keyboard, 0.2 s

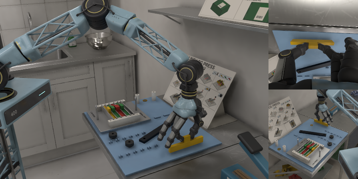R 190 614 989, -3 100 -2, -91 -4 -42, 26, tips 0 -26 175, 30 107 170, 0 23 178, -30 107 170. Camera 1489, -2 37 93, 100 4 0

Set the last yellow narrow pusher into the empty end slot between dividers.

> a8 r25 w9 k1 q3 x15 index 0 -5 3 ring 0 -5 3
